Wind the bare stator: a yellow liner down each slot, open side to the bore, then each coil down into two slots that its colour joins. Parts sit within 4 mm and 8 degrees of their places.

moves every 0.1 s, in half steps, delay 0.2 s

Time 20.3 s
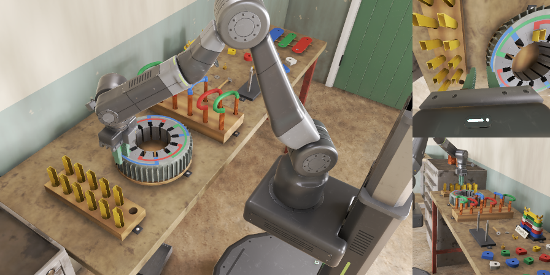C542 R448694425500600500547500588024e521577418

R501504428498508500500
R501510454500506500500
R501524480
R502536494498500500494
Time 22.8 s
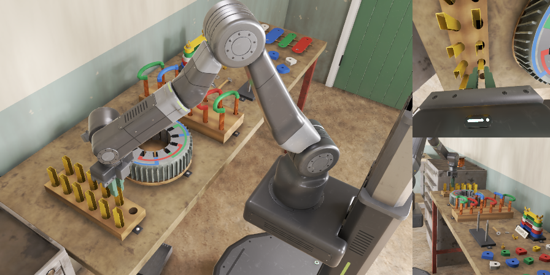C542 R448701408500600500553500585013e517581409

R502416506500498500500
R504416524502488498500
R503432548502478496500
R501458580503464492500
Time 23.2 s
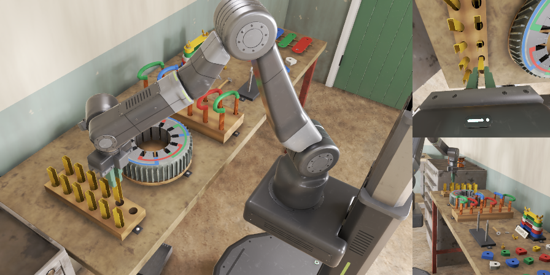C542 R448688409500600500552500586013e525576412

R499480608505452488500
R498494622507444486500
R497498626509442487500
R500502620509444489500
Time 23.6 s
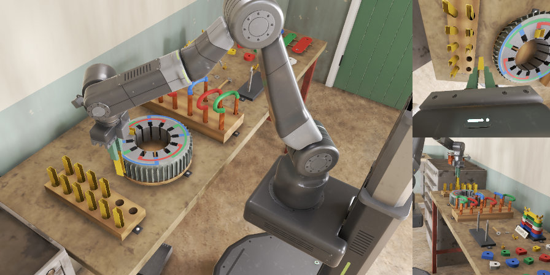C542 R447680428506600504524495597013e523576420

R501502606509450493500
R501506578508464495500
R501510548506478496500
R501508520504490498500
